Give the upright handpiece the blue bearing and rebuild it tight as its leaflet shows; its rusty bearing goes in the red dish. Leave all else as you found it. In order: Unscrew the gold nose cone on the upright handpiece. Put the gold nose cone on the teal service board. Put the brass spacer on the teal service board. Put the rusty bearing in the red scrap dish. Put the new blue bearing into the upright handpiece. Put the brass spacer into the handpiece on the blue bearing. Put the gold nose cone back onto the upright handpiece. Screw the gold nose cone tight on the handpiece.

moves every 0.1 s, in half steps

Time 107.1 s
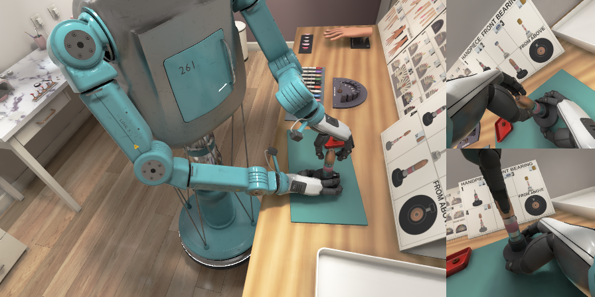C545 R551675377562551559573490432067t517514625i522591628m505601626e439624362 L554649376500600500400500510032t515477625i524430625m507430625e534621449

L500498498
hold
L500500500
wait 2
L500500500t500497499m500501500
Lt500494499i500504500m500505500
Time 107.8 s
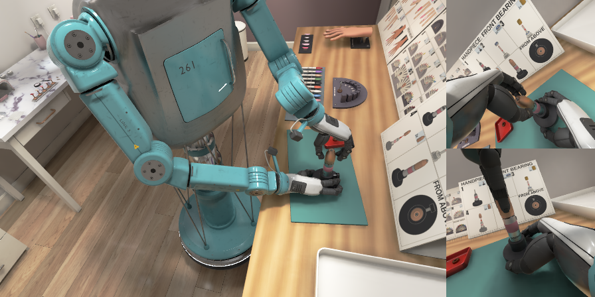C545 R551675377562551559573490432067t517514625i522591628m505601626e439624362 L554649376500600500400500510030t516476624i524430625m507431625e534620449

Lt500494500
Li500504500m500505500
L500500500500502500500t500502500i500504500m500505500
Li500504500m500505500
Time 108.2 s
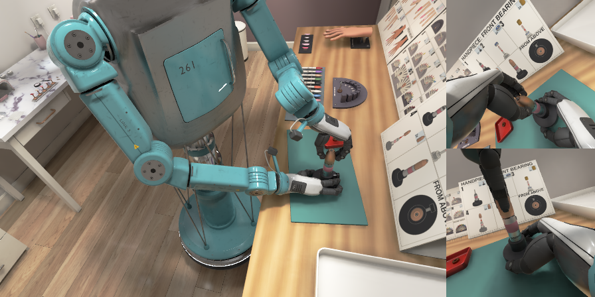C545 R551675377562551559573490432067t517514625i522591628m505601626e439624362 L554649376500600500401500511023t515473625i524435625m507436626e534620449

Li500504500m500499500
L500500500500504500500t500498500i499500500m500501499
L498500500500516500500t500492499i499502499m500503498
L498502500500534500500t501488498i499504499m499506498
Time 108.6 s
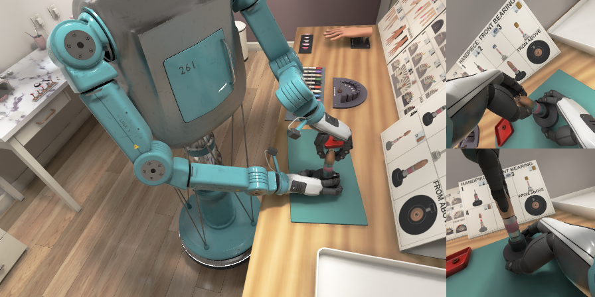C545 R551675377562551559573490432067t517514625i522591628m505601626e439624362 L554649376500600500402500519021t516472624i523436625m507437625e535620450

L500502498500566500500t500491498
L500500498500596500500i500505499e565474576
L500500500500610500500t500491498
L500502500500612502500t500490497i499505498m500506498
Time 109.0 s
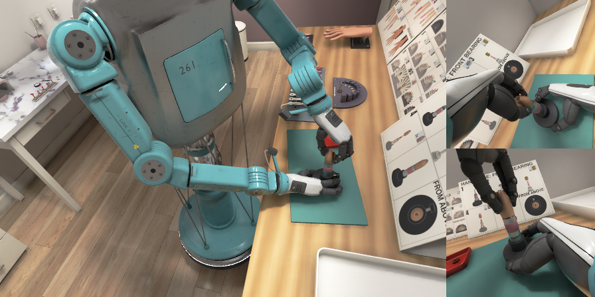C545 R551675377562551559573490432067t517514625i522591628m505601626e439624362 L554649376501600501437500578019t516471624i524436625m506437625e547616464

L500502500500612502500t500489497i499506498
L498502500500612502500t500488497m500507498
L500500500500608502500
L498500500500606504500e555430485
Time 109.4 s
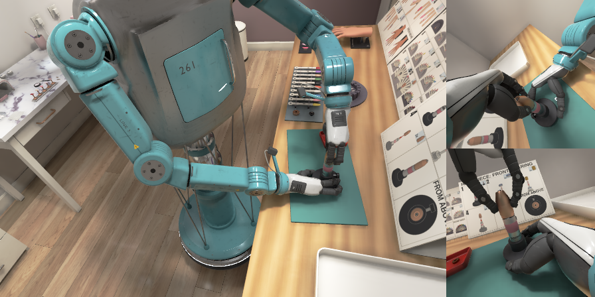C545 R551675377562551559573490432067t517514625i522591628m505601626e439624362 L554649376501600501514499599019t515471624i524436625m506437625e560603471

L500502502500604504500e550432463
L502502502500602502500
L500500500500604502500
L500500500500610502500
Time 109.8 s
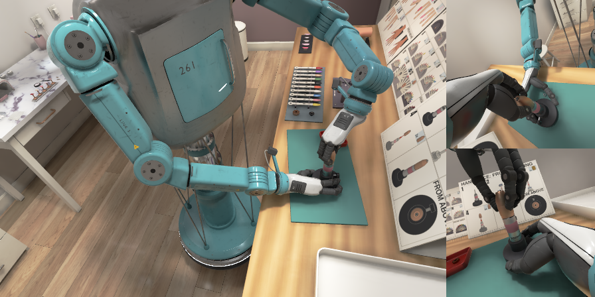C545 R551675377562551559573490432067t517514625i522591628m505601626e439624362 L554649376500600500579500561019t515471624i524436625m506437625e567593460

L500502500500612500500
L500502500500612500500
L500502500500612500500e471468388
L500502500500612498500
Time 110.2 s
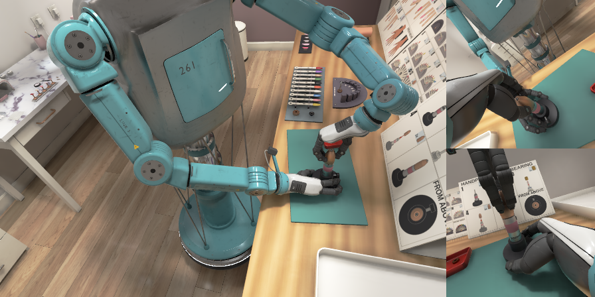C545 R551675377562551559573490432067t517514625i522591628m505601626e439624362 L554649376499600499598500483019t515471624i524437625m506438625e562589437

L500500500502612498500
L500500500502612498500
L500502500502592498500
L500502500500562498500
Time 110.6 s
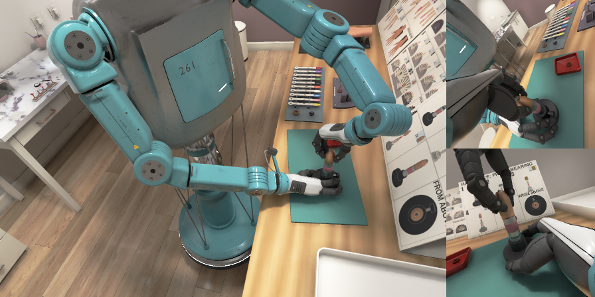C545 R551675377562551559573490432067t517514625i522591628m505601626e439624362 L554649376499600500562501422019t516471624i524437625m506438625e553584420

L502500500500534498500
L502500500500514498500t499489497
Lt499492498i499504499m501504498
hold
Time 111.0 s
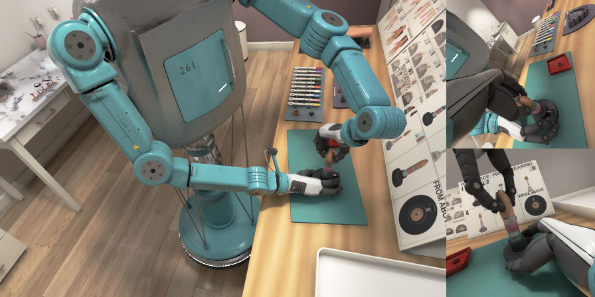C545 R551675377562551559573490432067t517514625i522591628m505601626e439624362 L554649376500600500554500416019t516472624i524437625m506438625e552583418

Lt499492498i499503499
Rt502529494m503477499 L500502500t500496499i500502499m500502499
Lt501500500i501500500m499500500e502490498
L500500500500498500500t500501500i500499500m499499500
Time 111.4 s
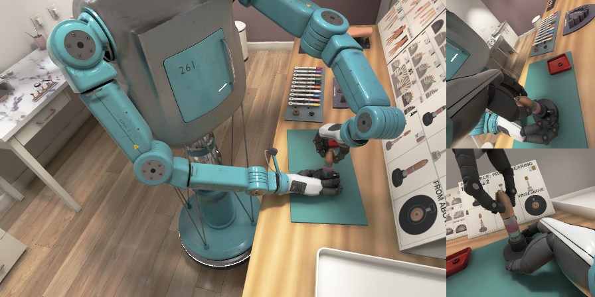C545 R551675377562551559573490432067t516514625i522591628m506601626e439624362 L554649376500600500554500416021t516473624i524436625m506437625e552582418

L502500500t500502500i500498500m499498500
L502502500500488500500t500502500i500497500m500498500
L500500500500472500500t500504500i500496500m500496500
L500500500500442500500t500503500m500494500e524504527
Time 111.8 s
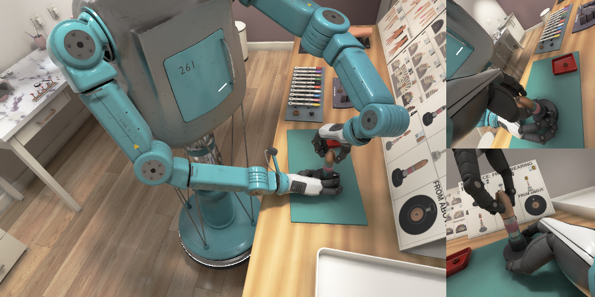C545 R551675377562551559573490432067t516514625i522591628m506601626e439624362 L554649376501600500567500425028t516476625i524432625m506434625e553582419

L500500500500410500500i500497500
L502500500500392502500m501498500
L500500500498388502500t499500500
L500500500498388500500
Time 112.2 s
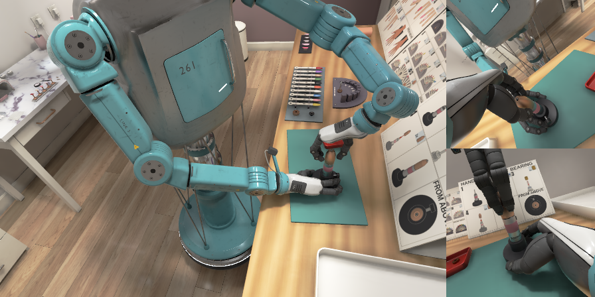C545 R551675377562551559573490432067t516514625i522591628m506601626e439624362 L554649376501600500600499494031t515477624i524430625m507430625e562586434

L502500500498388500500
L502500500498388502500e527516613
L500500500498388502500
L498500500498390502500
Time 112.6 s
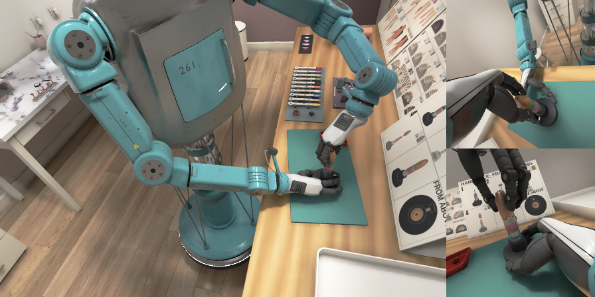C545 R551675377562551559573490432067t516514625i522591628m506601626e439624362 L554649376501600501572498570031t515477624i524430625m507430625e568590457

L496500500498396502500e491528581
L496498500498400500500e468556564
L500500500498398500500e457564545
Rt504529493 L502500498498396498500
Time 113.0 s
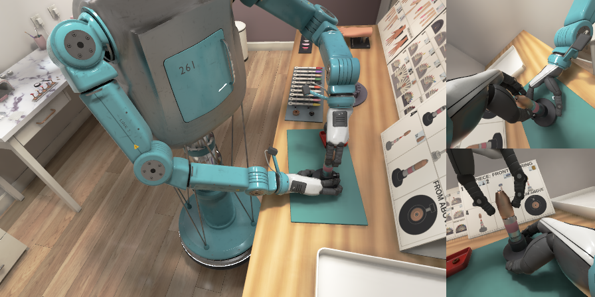C545 R551675377562551559573490432067t516514625i522591628m506601626e439624362 L554649376499600501504499600031t515477624i524430625m507430625e563599471

L500498498498392498500
L500498498498388498500
L500500498498388498500
L500500498500388498500
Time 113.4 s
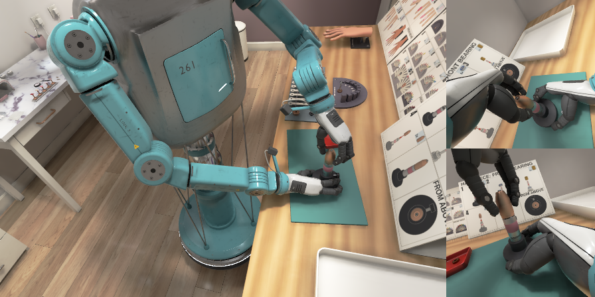C545 R551675377562551559573490432067t516514625i522591628m506601626e439624362 L554649376499600500430500572031t515477624i524430625m507430625e551612467

L500498498500388498500
L500500500502398498500
L498500500502424498500e456514433
L498500500502454498500
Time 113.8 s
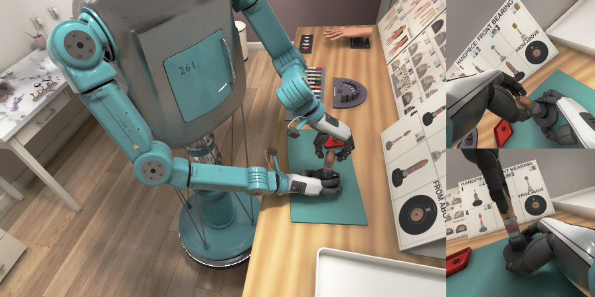C545 R551675377562551559573490432067t516514625i522591628m506601626e439624362 L554649376500600499401500514031t515477624i524430625m507430625e538619451

L500500500502480498500
hold
hold
Lt500498500i500501500m500502500
L500500498t500494500i500504500m500505500
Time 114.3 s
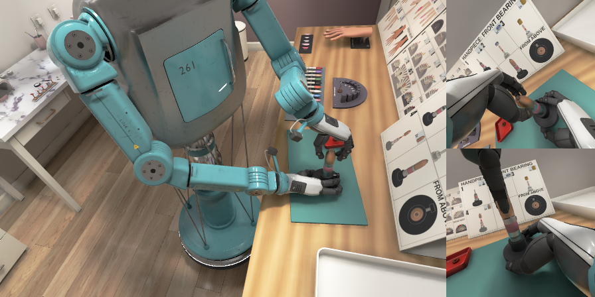C545 R551675377562551559573490432067t516514625i522591628m506601626e439624362 L554649376500600500400500509030t515476624i524431625m507431625e537619449

hold
Lt500495500i500504500m500505500
L500500500500502500500t501500500i500504500m500505500
Lt500501500i500504500m500503500
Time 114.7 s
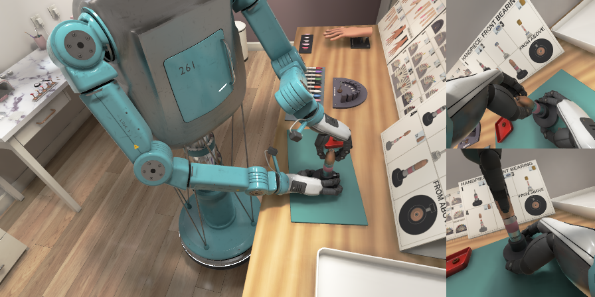C545 R551675377562551559573490432067t517514625i522591628m506601626e439624362 L554649376501600500401501510022t515473625i524436625m507436626e537619449

Li500504500m500500499
L500500500500504502500t500497499i499500500m500502499
L500500500500516502500t501492498i499501499m499504498
L500500500500534500500t501489497i499504498m499506498
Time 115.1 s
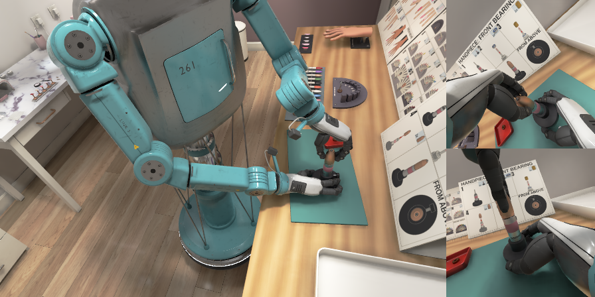C545 R551675377562551559573490432067t517514625i522591628m506601626e439624362 L554649376500600500402500519020t515472624i523436625m506437625e538619450

L500500500500566500500
L500500500500596500500t500491498
L500500500500610500500t499491498m500505498e571456584
L500500500500612500500t499489498i499505499m500506498
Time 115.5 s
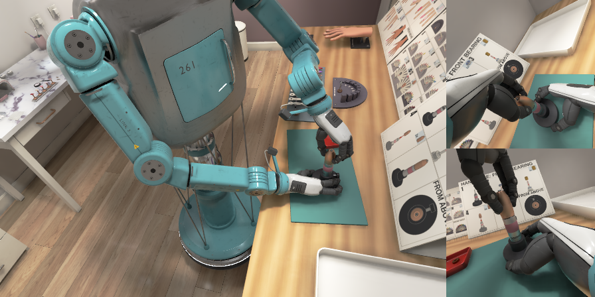C545 R551675377562551559573490432067t517514625i522591628m506601626e439624362 L554649376501600501437500578019t516471624i524436625m506437625e549614464

L500500500500612502500t499488497i499506499m500507498
L500502500500612504500
L500502500500608504500i499507498e561430508
L498502502498604502500e561418484
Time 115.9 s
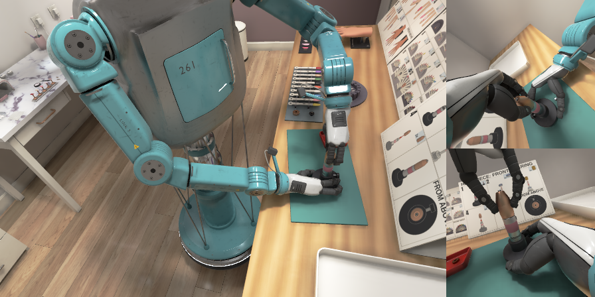C545 R551675377562551559573490432067t517514625i522591628m506601626e439624362 L554649376501600501513499599019t515471624i523437625m506437625e562600471

L500502502500600502500e550422465
L504502502500596502500
L502500500500600502500
L502500500500606502500
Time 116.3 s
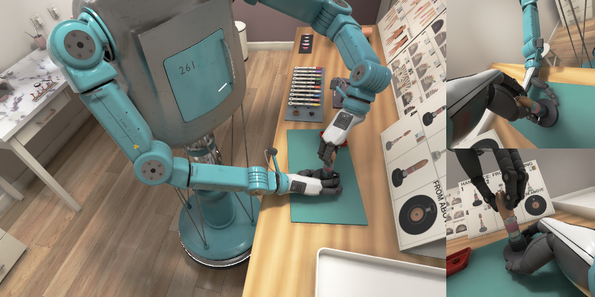C545 R551675377562551559573490432067t517514625i522591628m506601626e439624362 L554649376500600500577500564019t515471624i523437625m506437626e569590461

L502502500502612500500
L500502500500612500500e477480387
L500502500500612500500
L500500500500612498500
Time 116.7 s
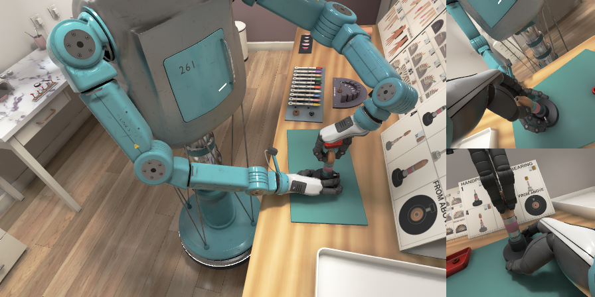C545 R551675377562551559573490432067t517514625i522591628m506601626e439624362 L554649376499600499599501487019t515471624i523437625m506437625e564587438

L500502500502612498500
L500502500502612498500
L500500500500596498500
L500500500500570498500
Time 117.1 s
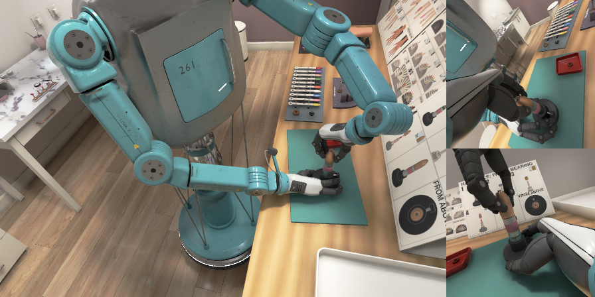C545 R551675377562551559573490432067t517514625i522591628m506601626e439624362 L554649376499600500564500423019t515472624i523437625m506438625e554583420

L500500500500540498500t500489497i500504499
L502500498500516498500t499491498i500503499m500505498
hold
hold
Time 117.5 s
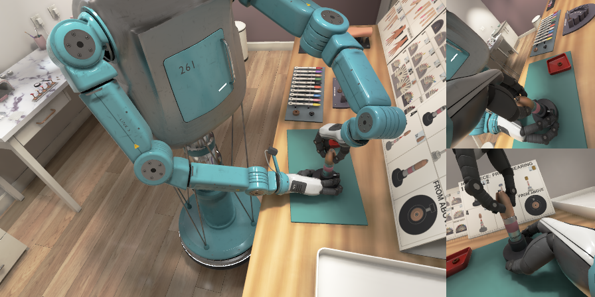C545 R551675377562551559573490432067t517514625i522591628m506601626e439624362 L554649376500600500554500416019t515472624i524437625m506438625e552582418

L500502500
Lt500495499i500502500m500503499
Lt501500500i500500501m500501500
Lt500501500i500499500m500499500
Lt500502500i500498500m500498500
L502500500500492500500t500502500i500497500m500497500
L500500500500480500500t500503500i500497500m500497500
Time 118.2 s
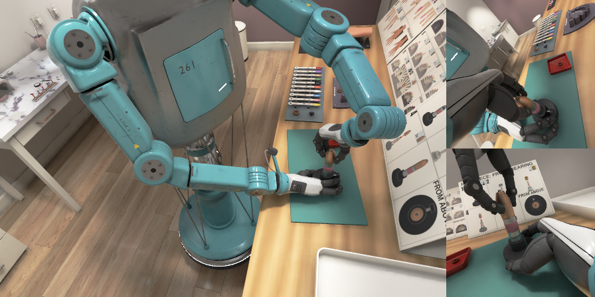C545 R551675377562551559573490432067t517514625i522591628m506601626e439624362 L554649376500600500556500417024t515474625i524435625m506435626e552582418

L500500500500454500500t500503500i500496500m500494500e517500517
L500502500500420500500t500502500m500496500
L502500500500398502500
L500500500500390502500i500499500
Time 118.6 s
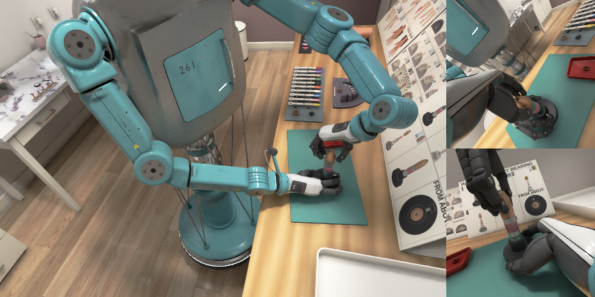C545 R551675377562551559573490432067t517514625i522591628m506601626e439624362 L554649376501600500590500457031t515477625i524431625m506430626e558584427

L500500500500388500500e551522605
L500500500498388500500
L500500500498388502500
L500500502498388502500
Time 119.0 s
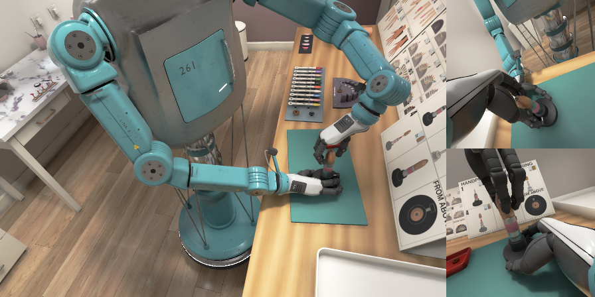C545 R551675377562551559573490432067t517514625i522591628m506601626e439624362 L554649376501600501593499537031t515477625i524430625m506430626e567589449

L500500500498392500500e516502599
L500498500498398500500
L496500500498402500500e490522567
L494500500498404500500e465562554
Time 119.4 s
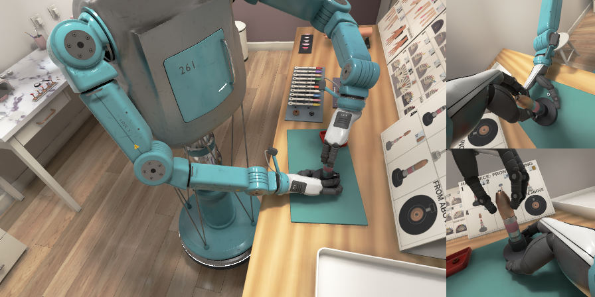C545 R551675377562551559573490432067t517514625i522591628m506601626e439624362 L554649376501600502541498591031t515477625i524430625m506430626e568591467

L498500498496400500500e444586538
L502500498498394500500e437584516
L504498498498390498500
L502498498500388496500
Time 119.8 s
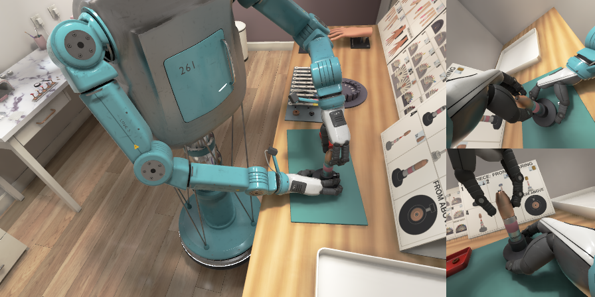C545 R551675377562551559573490432067t517514625i522591628m506601626e439624362 L554649376499600501466499594031t515477625i524430625m506430626e556607470

L500500500500392498500
L500500500500418498500
L500500500500452498500
L500500500502478498500
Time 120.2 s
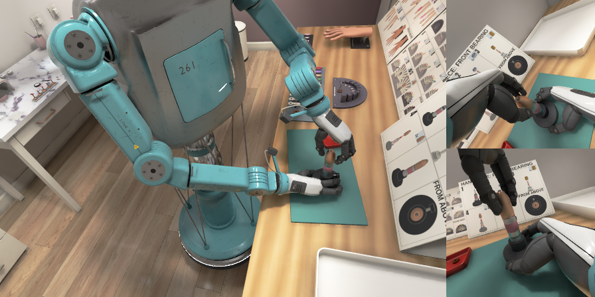C545 R551675377562551559573490432067t517514625i522591628m506601626e439624362 L554649376499600499419500558031t515477625i524430625m506430626e546616462

hold
hold
Lt500496500i500503500m500504500
Lt500494500i500505500m500506500
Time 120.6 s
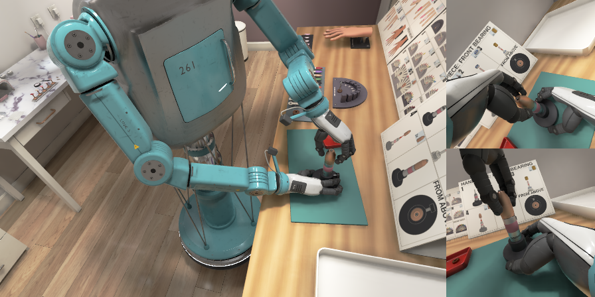C545 R551675377562551559573490432067t517514625i522591628m506601626e439624362 L554649376500600500417500556030t515476625i524431625m506431626e545617461

Lt500494500i500505500
L500500500500502500500t500495500i500505500m500506500
Lt500500499i500505500m500506500
Lt500497499i499502500m500502499
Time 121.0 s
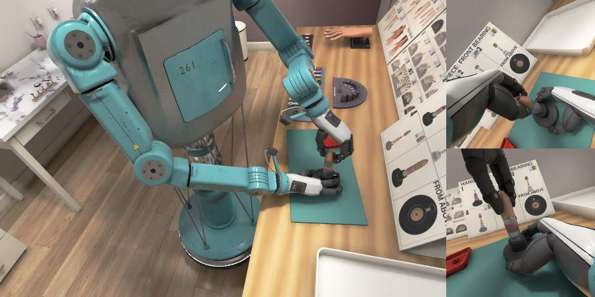C545 R551675377562551559573490432067t517514625i522591628m506601626e439624362 L554649376500600500417500556021t515473625i524436626m506437627e545617461

L500502500500502500500t501491498i499503499m500503498
L500502500500504500500t501486497i499505498m500505497
L500500500500512500500t501486496i499506498m500506497
L500500500500528500500t501486496i499507498m500507497
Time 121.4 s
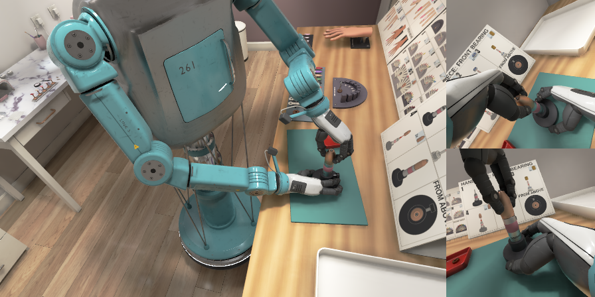C545 R551675377562551559573490432067t517514625i522591628m506601626e439624362 L554649376500600500422500562019t515471624i524436626m506437625e546616462

Rt505529494m502477499 L500500500500562500500
L500500500500592500500e561448552
L500500500500606502500
L500500500500610502500
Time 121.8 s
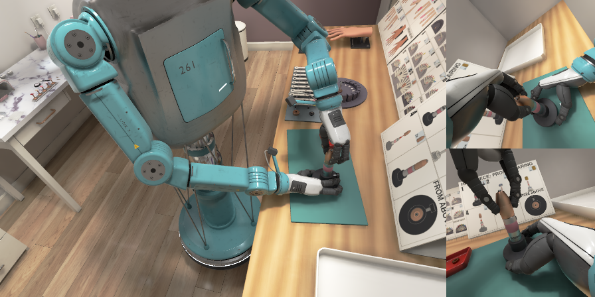C545 R551675377562551559573490432067t517514625i522591628m506601626e439624362 L554649376501600501478499597019t515470624i524436626m507437625e557607470

L498500500500606502500
L500500500500598502500
L500500500500596502500
L500500500500598502500
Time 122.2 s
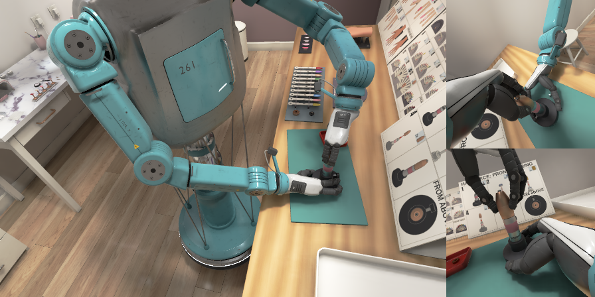C545 R551675377562551559573490432067t517514625i522591628m506601626e439624362 L554649376501600501549499587019t515470624i524436626m507437625e565596467

L500500500500604502500
L500500500500608500500
L498500500500592500500
L498500500500564500500
